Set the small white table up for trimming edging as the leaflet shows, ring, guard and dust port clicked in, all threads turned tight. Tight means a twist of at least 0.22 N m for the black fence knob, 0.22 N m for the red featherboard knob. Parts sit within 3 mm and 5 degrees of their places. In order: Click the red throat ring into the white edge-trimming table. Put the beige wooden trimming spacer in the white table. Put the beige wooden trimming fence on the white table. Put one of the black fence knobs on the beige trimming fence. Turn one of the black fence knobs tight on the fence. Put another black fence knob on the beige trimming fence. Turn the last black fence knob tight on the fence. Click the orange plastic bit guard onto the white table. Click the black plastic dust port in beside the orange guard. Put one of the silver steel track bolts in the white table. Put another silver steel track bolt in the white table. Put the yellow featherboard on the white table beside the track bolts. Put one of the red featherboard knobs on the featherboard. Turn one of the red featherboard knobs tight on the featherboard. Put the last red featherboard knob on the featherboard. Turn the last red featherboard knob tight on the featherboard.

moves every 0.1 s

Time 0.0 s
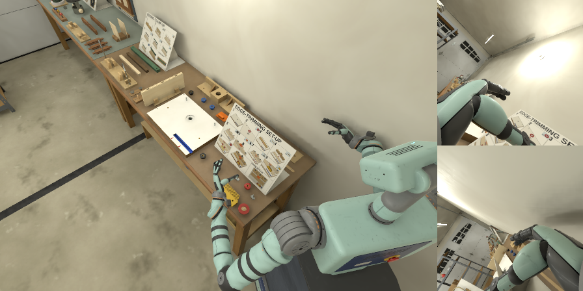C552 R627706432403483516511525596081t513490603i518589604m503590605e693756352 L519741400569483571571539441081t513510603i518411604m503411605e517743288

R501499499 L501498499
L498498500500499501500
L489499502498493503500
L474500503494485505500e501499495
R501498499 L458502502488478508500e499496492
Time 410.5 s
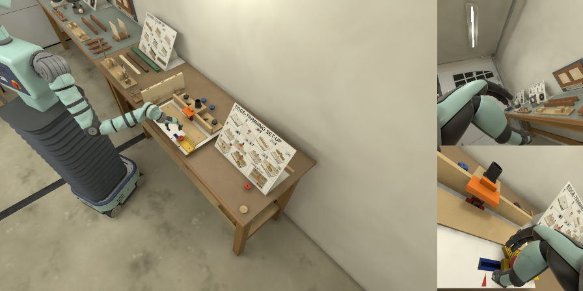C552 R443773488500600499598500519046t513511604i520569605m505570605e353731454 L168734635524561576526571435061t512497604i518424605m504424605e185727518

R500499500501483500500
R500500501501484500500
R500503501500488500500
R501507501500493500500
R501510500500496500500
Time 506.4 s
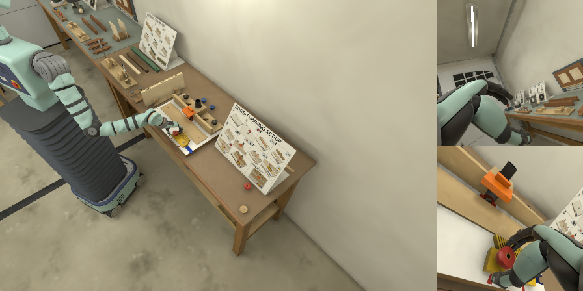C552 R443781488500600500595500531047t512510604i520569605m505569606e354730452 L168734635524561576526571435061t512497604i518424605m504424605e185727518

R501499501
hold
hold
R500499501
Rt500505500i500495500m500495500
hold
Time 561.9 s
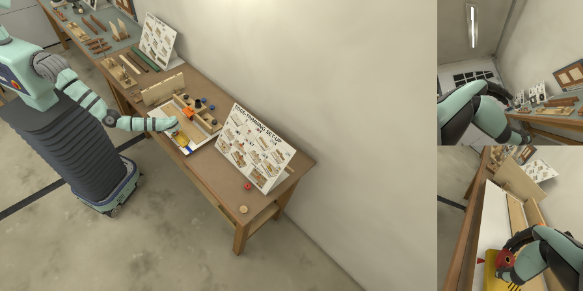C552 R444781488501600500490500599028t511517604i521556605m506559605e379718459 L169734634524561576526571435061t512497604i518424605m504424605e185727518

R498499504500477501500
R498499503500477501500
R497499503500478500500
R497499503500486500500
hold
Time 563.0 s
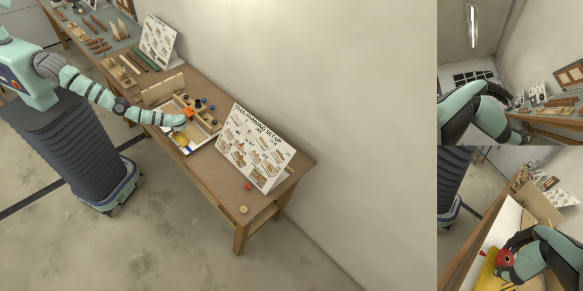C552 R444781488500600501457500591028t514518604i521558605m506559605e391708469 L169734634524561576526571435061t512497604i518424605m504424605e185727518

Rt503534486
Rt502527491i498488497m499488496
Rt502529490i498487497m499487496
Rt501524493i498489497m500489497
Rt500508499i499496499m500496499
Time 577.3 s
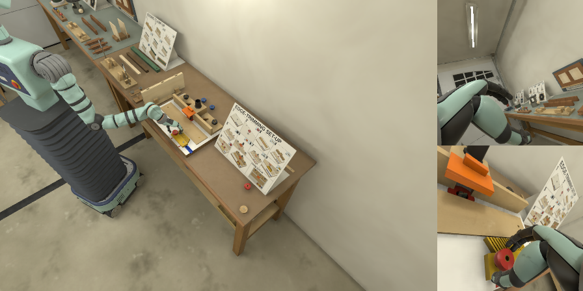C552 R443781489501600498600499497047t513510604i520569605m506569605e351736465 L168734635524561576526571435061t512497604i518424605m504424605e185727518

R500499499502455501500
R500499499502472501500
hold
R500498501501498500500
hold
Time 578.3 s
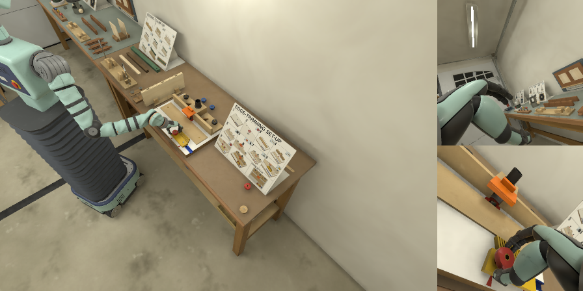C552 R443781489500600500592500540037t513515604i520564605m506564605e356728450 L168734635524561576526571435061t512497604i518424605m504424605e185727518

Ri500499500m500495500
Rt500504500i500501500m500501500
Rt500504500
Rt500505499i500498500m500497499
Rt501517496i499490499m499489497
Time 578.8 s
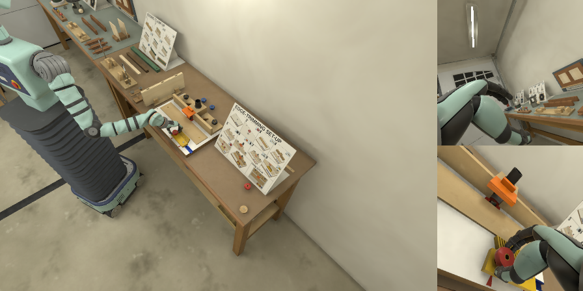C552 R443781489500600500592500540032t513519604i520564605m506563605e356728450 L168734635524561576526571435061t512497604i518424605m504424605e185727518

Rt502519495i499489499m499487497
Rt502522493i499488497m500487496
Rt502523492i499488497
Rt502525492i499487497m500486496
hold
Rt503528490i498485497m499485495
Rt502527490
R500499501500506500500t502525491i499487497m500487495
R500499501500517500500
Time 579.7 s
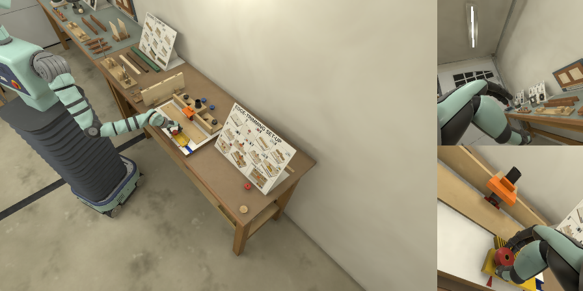C552 R443781489500600500593500536028t512520604i520562605m505560605e355729451 L168734635524561576526571435061t512497604i518424605m504424605e185727518

R500499501500525500500t503527490i499486496m500486495
R500499501499528500500t505530488i498484496m500484494
R500499501499528500500t507533486i497483495m499482493
R500499500499528500500t509534485i497483495
R500499500499522500500
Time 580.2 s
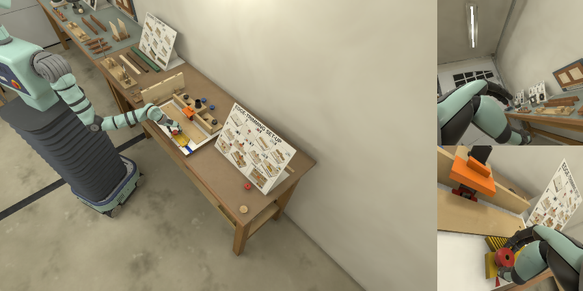C552 R443781489500600500599500487027t509521604i521560605m505560605e350736467 L168734635524561576526571434061t512497604i518424605m504424605e185727518

Rm500482493
R500499500500503500500
hold
hold
Rt510534485i496482495
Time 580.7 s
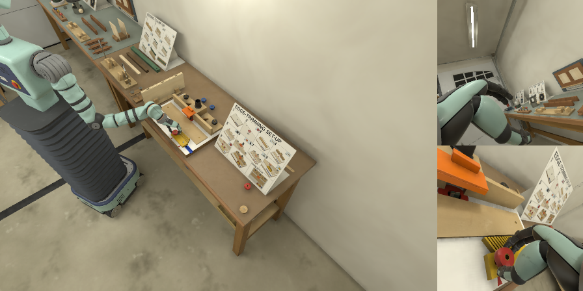C552 R443781489500600500598500478027t509521604i522560605m506560605e350737471 L168734635524561576526571435061t512497604i518424605m504424605e185727518

hold
R501499501
hold
Rt511535484i497482494
hold
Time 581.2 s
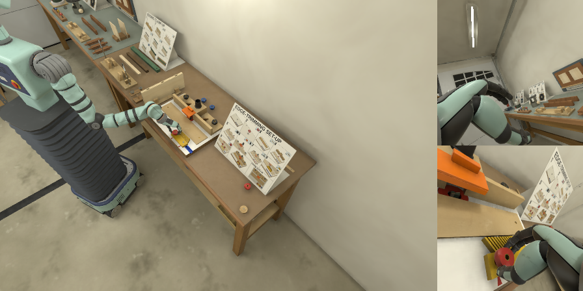C552 R443781489500600500598500478027t510521604i521561605m505560605e350737471 L168734635524561576526571435061t512497604i518424605m504424605e185727518

hold
R500499501500512500500
R500499501500524500500
R501500502499528500500
R501500502499528500500
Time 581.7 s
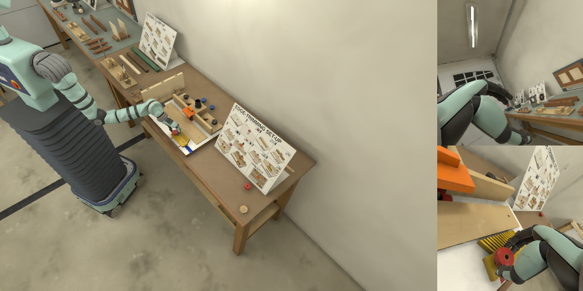C552 R443781489500600500590500457027t512520604i520561605m505560605e350738481 L168734635524561576526571435061t512497604i518424605m504424605e185727518

R501499502500528500500
R501499501500526500500
R500499501500517500500
hold
Rt511535484
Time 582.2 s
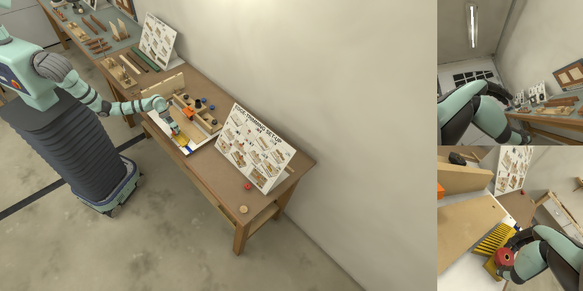C552 R443781489500600500567500426027t511520604i520561605m505560605e354736493 L169734635524561576526571434061t512497604i518424605m504424605e185727518

hold
R500499501500502500500
R501500501500510500500
R501500501500518501500
R501499501500521501500
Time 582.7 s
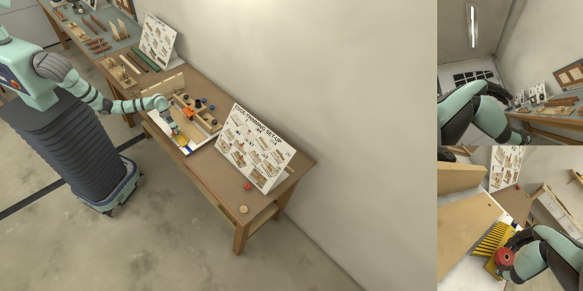C552 R443781489500600500556500417027t512520604i520561605m506560605e356734497 L168734635524561576526571435061t512497604i518424605m504424605e185727518

R501499501499520500500
R501499501499513500500
R500499501500505500500
R500499500
hold
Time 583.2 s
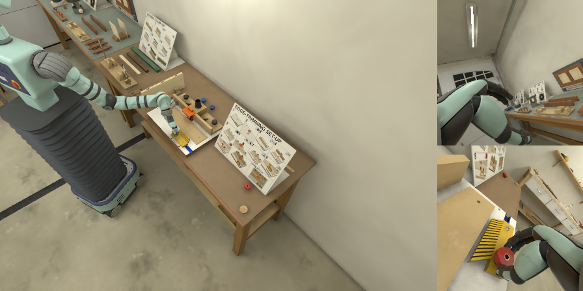C552 R443781489500600500540500409027t511520604i521561605m506560605e359732502 L168734635524561576526571435061t512497604i518424605m504424605e185727518

R500499500500502500500t512535483i497481494
R501499500500510500500e508496504
R501499500500518500500
R501499500500521500500
R501499501500520500500
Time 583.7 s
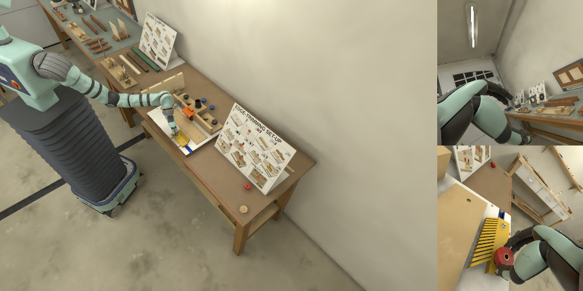C552 R443781489500600500525500403027t513520604i521561605m506560605e364729506 L168734635524561576526571435061t512497604i518424605m504424605e185727518

R501499500500513500500
hold
hold
R501499500500510500500
R501499500500519500500
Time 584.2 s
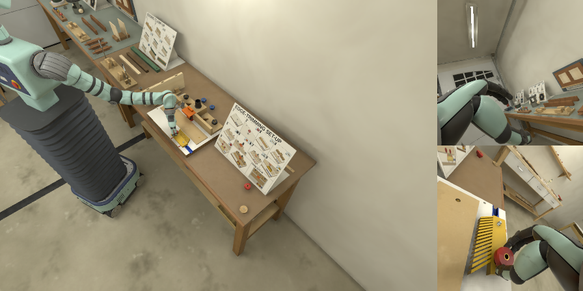C552 R443781489500600500509500400027t513520604i521561605m506560605e368726508 L168734635524561576526571434061t512497604i518424605m504424605e185727518

R501499500500522500500
R501499500500520500500
R500499500500513500500
hold
hold
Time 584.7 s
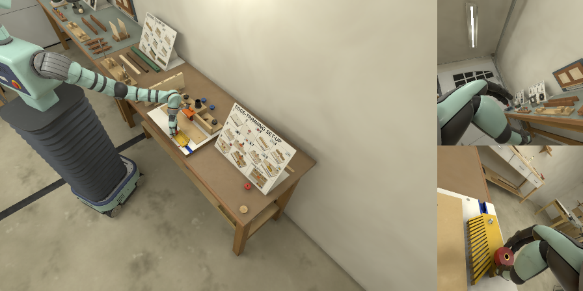C552 R443781490500600500480500402027t512521604i521561605m506560605e375720511 L169734635524561576526571434061t512497604i518424605m504424605e185727518

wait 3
R500499499
R500499498
Rt513535484i496480494
hold
hold
R500500499500511500500
R500500499500520500500
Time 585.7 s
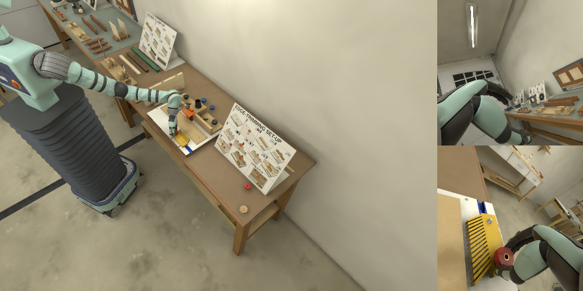C552 R443781489500600500474500403028t513520604i519561605m506560605e377719511 L168734635524561576526571434061t512497604i518424605m504424605e185727518

R500499499500515500500i498481494
hold
hold
hold
R500500498500505500500
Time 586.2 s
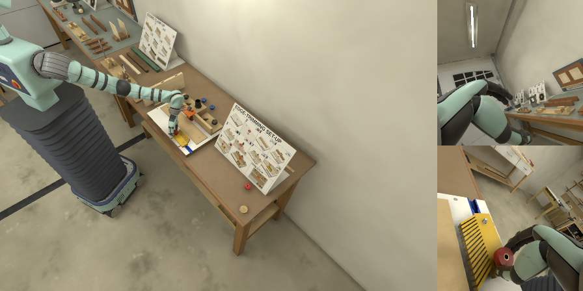C552 R443781489500600500462500407027t511520604i519560605m506559605e380716510 L168734635524561576526571434061t512497604i518424605m504424605e185727518

R500499499500509500500
R500499499
Rt515536483
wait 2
Rt509519494i499490498m499491497
Rt499500500i500499500m500499500
Rt500499500i500501500m500501500
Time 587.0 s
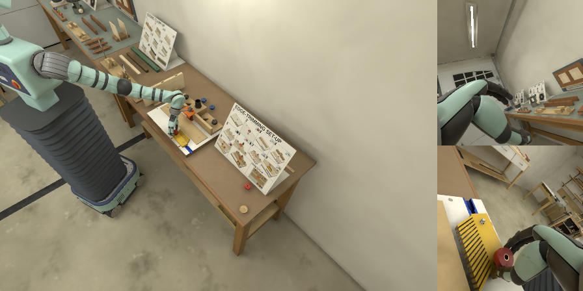C552 R443781489500600500457500410028t510519604i520560605m506560605e383714510 L168734635524561576526571434061t512497604i518424605m504424605e185727518

Rt501499500i499502500m500502500
Rt502499500i499503500m500502500
Rt502498500i500503500m500503500
R500499500500501500500t503491500i500508500m500508500
Rt504490500i501507500m500506500
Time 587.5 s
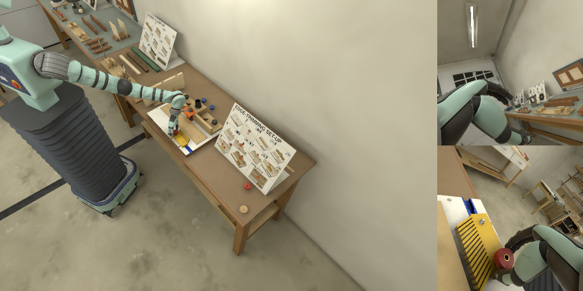C552 R443781489500600500455500411038t510514604i519565605m506565605e383713509 L169734635524561576526571434061t512497604i518424605m504424605e185727518

Rt503494500i501504500m499504500
Rt501499500i501500500
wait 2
Rt500501500
R500498499
R500493499
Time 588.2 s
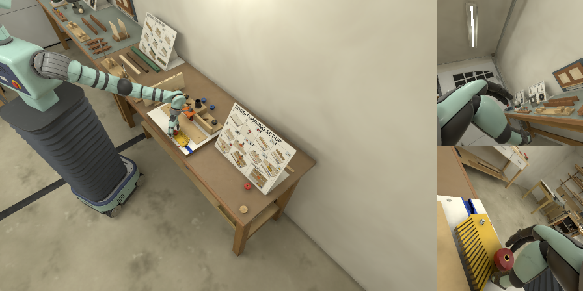C552 R443780489500600500455500411047t513510604i520569605m505568605e383713509 L169734635524561576526571434061t512497604i518424605m504424605e185727518

R499487500
R499481500
R499477500
R499480500
R500485500
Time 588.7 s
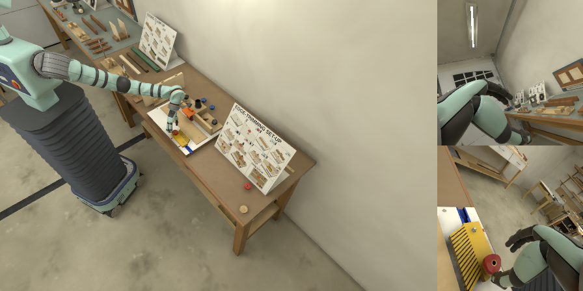C552 R443771489500600500455500411046t513510604i520569605m505568605e380713515 L168734635524561576526571434061t512497604i518424605m504424605e185727518

R500491500
hold
hold
hold
R500496499500497499500t500498500i500502500m500503500
R500493499499494496500t500497500i500503500
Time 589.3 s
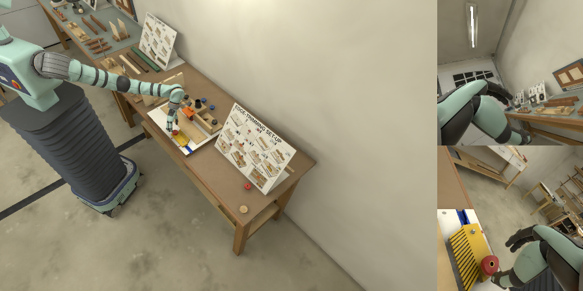C552 R443769489501600500457500410047t513509604i520569605m505569605e379714516 L169734635524561576526571434061t512497604i518424605m504424605e185727518

R499490499498491494500
R499488499497489493500
R500490497496488491500
R501492495495487491500e476521490
R502495492494487491500
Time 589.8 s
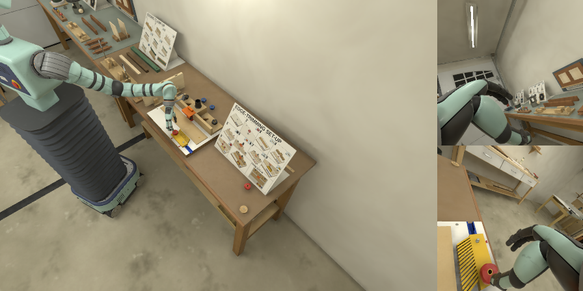C552 R444764488516599495476499403052t513507604i520572605m505571605e368723515 L168734635524561576526571434061t512497604i518424605m504424605e185727518

R503498489493488490500
R504499488492488490500
R504500488492488490500
R504500488492488490500
R505500488491488490500
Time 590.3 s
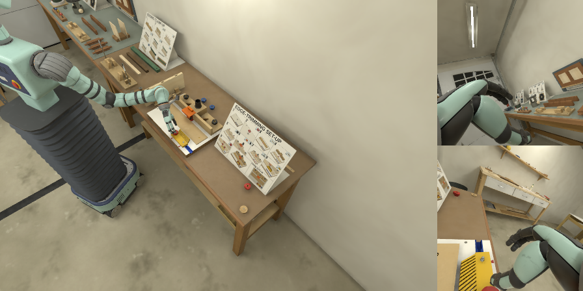C552 R446764482533593487496488401052t513507604i520572605m505571605e357733504 L168734635524561576526571434061t512497604i518424605m504424605e185727518

R505500488491489490500
R504500488492488490500
R504500487492488490500
R505500487492488490500
R505500487492488490500
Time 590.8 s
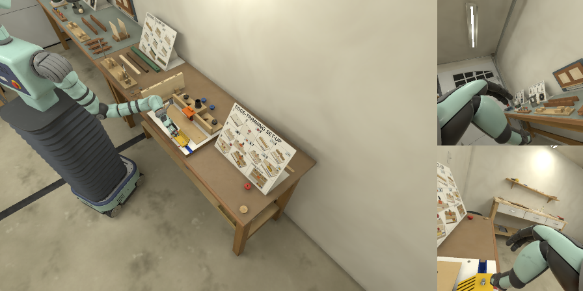C552 R449764474555582482516469406052t513507604i520572605m505571605e349738488 L168734635524561576526571435061t512497604i518424605m504424605e185727518

R504500487492488490500e490503465
R504500487492488490500e491501464
R505500488493488490500e493499467
R505501488493489491500e495498470
R504501489493490492500
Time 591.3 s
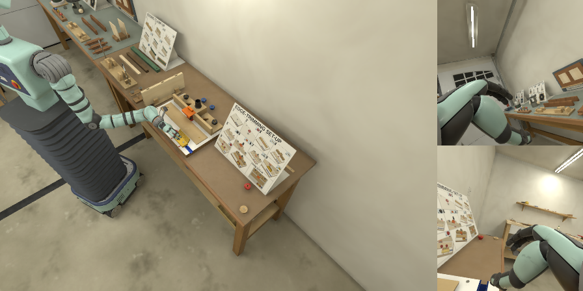C552 R452764468572567485528451418052t513507604i520572605m505571605e344738471 L168734635524561576526571435061t512497604i518424605m504424605e185727518

R503500491494492493500
R503499493496494495500
R502499497498496498500
hold
hold
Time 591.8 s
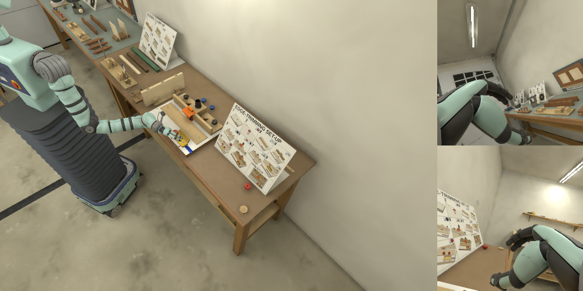C552 R453764465578561488532443424052t513507604i520572605m505571605e343737464 L168734635524561576526571435061t512497604i518424605m504424605e185727518

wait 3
R501499501
hold
R500499501
hold
hold
B500498500
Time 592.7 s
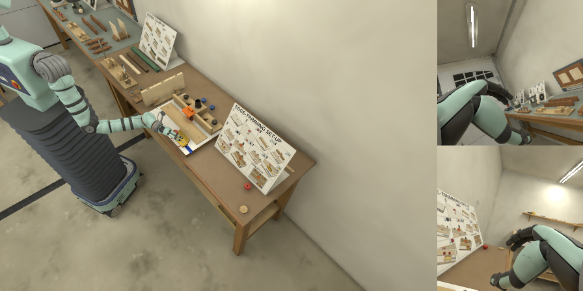C552 R453764465578561488532443424052t513507604i520572605m505571605e343737464 L168734635524561576526571435061t512497604i518424605m504424605e185727518

B500492500
B499483500
B498473499
B497464499
B497457499
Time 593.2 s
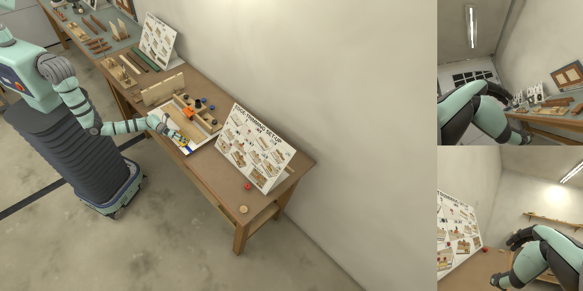C552 R463763459578561487532443424052t513507604i520572605m505571605e353737458 L178734629524561575526571434061t512497604i518424605m504424605e194727512

B496450499
B496444499
B496439499
B496436498
B495433498
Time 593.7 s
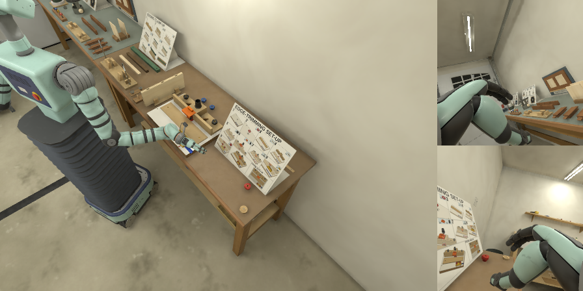C552 R486763443578561487532443424052t513507604i520572605m505571605e379737441 L202734615524561575526571434061t512497604i518424605m504424605e221727496

B495432498
B495432499
B495433499
B495436498
B496440498
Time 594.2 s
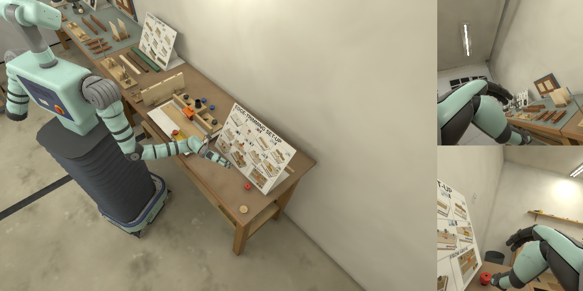C552 R521764420578561487531444424052t513507604i520572605m505571605e410737421 L238733593525561575525571434061t512497604i518424605m504424605e252727477

R499497502500500499500 B496445499
B497452499
B497459499
B498466499
B498475499
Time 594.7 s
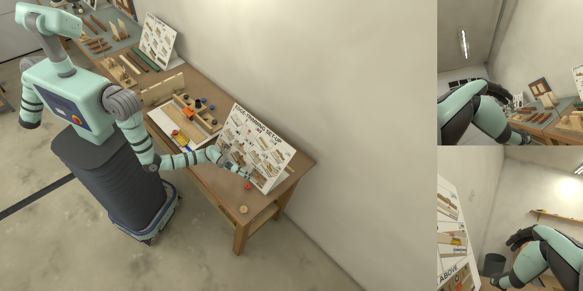C552 R542764406578561487531444423052t513507604i520572605m505571605e431737407 L260733580525561575525571434061t512497604i518424605m504424605e274727464

B499484500
hold
hold
hold
hold
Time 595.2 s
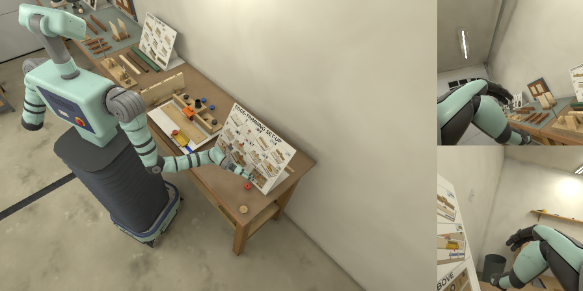C552 R545763404578561486530443423052t513507604i520572605m505571605e435737405 L263734579525561575525571434061t512497604i518424605m504424605e277727461

hold
hold
hold
hold
hold
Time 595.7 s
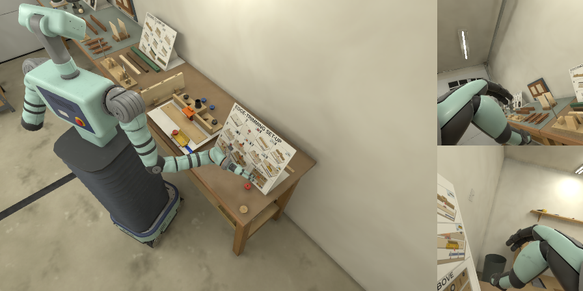C552 R546764404578561486531444423052t513507604i520572605m505571605e435737405 L263734578525561575525571434061t512497604i518424605m504424605e277727461

R498498502500500503500
R497498503501500507500
R497499504501500511500
R498501504501498513500
R498503503501496514500
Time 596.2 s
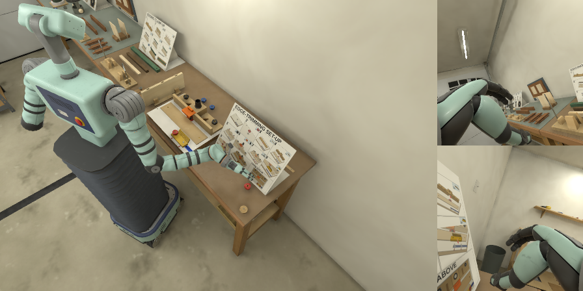C552 R544764405570570488537449423052t513507604i520572605m505571605e434737405 L263734578525561575525571434061t512497604i518424605m504424605e277727461

R499504502500494514500
R500506501499492514500
R501508500498490514500
R502508500498490513500
R502508500499490513500
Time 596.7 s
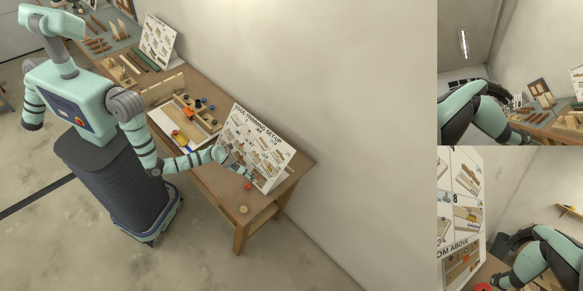C552 R543768406551586495560460431052t513507604i520572605m505571605e437735399 L263734578525561575525571434061t512497604i518424605m504424605e277727461

R502509500499490514500
R502509500498490514500e513490483
R502509500498490513500
R502508500499490513500
R502509500499490514500
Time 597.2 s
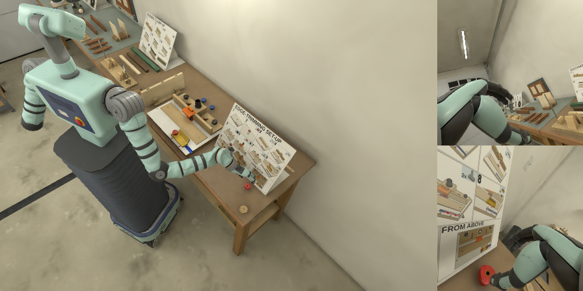C552 R543775406526597500582478446052t513507604i520572605m505571605e443730392 L263734578525561575525571434061t512497604i518424605m504424605e277727461

R502509501498490514500
R502508501498490513500
R502507501499491511500
R501505500499493509500
R501503500499495507500
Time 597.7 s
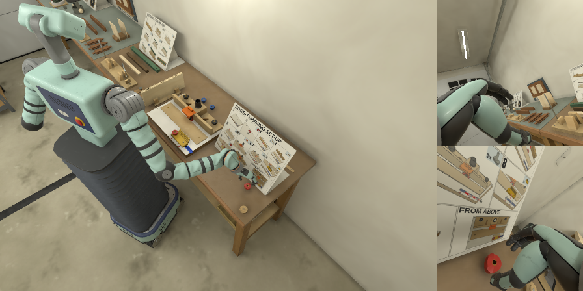C552 R543780406504600500592497462052t513507604i520572605m505571605e451726388 L263734578525561575525571434061t512497604i518424605m504424605e277727461

R501501501500497504500
hold
hold
hold
R501507499
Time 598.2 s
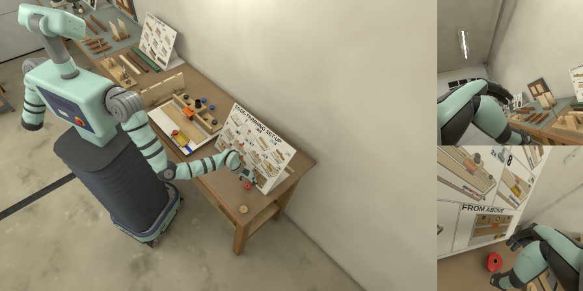C552 R543781406500600500593500464052t513507604i520572605m505571605e453725388 L263734578525561575525571434061t512497604i518424605m504424605e277727461

R503515498500501500500
R504518498
R504519499
R502515499
R500509500
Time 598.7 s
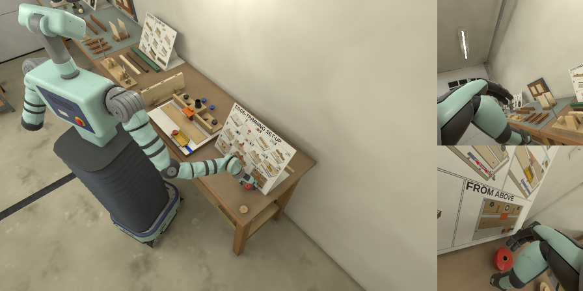C552 R545791404500600500593500463052t513507604i520572605m505571605e455725391 L263734578525561575525571434061t512497604i518424605m504424605e277727461

R500503501
R500500501
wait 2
Rt500506500i500495500m500495500
hold
Rt500506500i500495500m500495500
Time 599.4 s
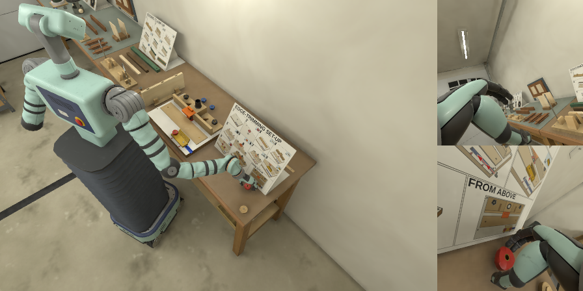C552 R545792404500600500593500464047t513509604i520569605m505569605e455726392 L263734578525561575525571434061t512497604i518424605m504424605e277727461

Rt500505500i500495500m500495500
Rt500504500i500495500m500495500
Rt500504500i500495500m500495500
Rt500503500i500495500m500495500
Rt500504500i500495500m500495500
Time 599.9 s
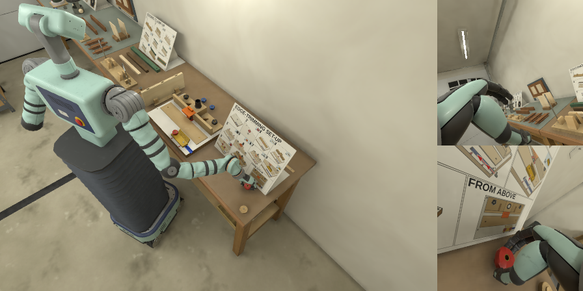C552 R545792404500600500593500464033t513516604i520562605m505561605e455726392 L263734578525561575525571434061t512497604i518424605m504424605e277727461

Rt500499500i499500500m500499500
Rt500505500i499499500m500498499
Rt501511498i499497499m500496498
Rt501515497i500494499m500494498
Rt501513497
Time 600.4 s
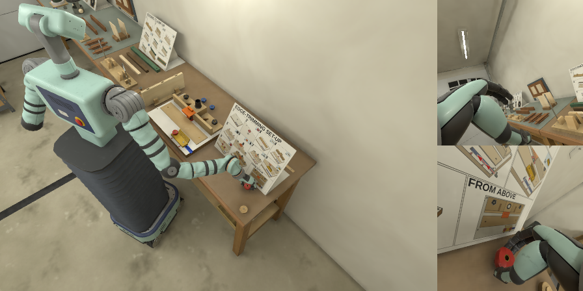C552 R545792404500600500593500464030t513517604i520561605m505560605e455726392 L263734578525561575525571434061t512497604i518424605m504424605e277727461

Rt501513497i499492499m500492498
hold
hold
R500492501i499493498
R500486501
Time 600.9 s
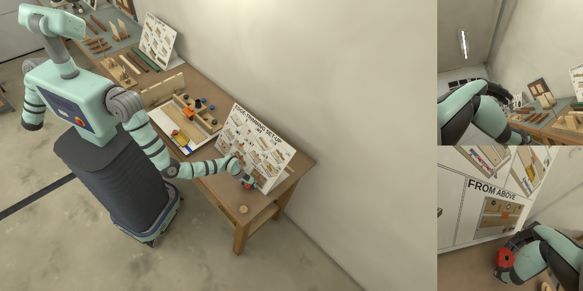C552 R545791405500600500593500463030t513517604i520560605m505559605e455725392 L263734578525561575525571434061t512497604i518424605m504424605e277727461

R498482502500498500500
R496480503500496500500
R492482506500493500500
R489485509500489500500e493494483
R486490512500486500500
